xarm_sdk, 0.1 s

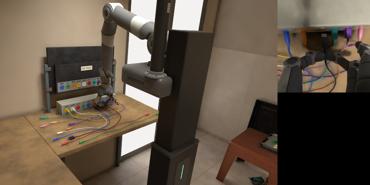R 611 -49 47, 26 -15 -95, -10 -99 13, 0, tips 0 -8 159, 30 95 176, 0 11 160, -30 103 173. Base. Camera -623 775 675, 69 -65 -33, -66 -74 8
arm.set_servo_cartesian([611.4, -49.4, 47.1, 172.5, -15.8, -3.7])
arm.set_gripper_position(0)
arm.move_thumb(0.0, -8.1, 158.8)
arm.move_index(30.3, 95.1, 175.9)
arm.move_middle(0.0, 11.1, 160.4)
arm.move_ring(-30.3, 103.0, 173.4)
base.move(0.0, 0.0, 0.0)

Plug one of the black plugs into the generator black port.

arm.set_servo_cartesian([608.9, -46.0, 74.8, 173.2, -17.2, -4.5])
arm.set_gripper_position(1)
arm.move_thumb(0.0, -3.3, 155.6)
arm.move_index(30.3, 95.5, 176.0)
arm.move_middle(0.0, 3.6, 156.7)
arm.move_ring(-30.3, 108.1, 169.9)
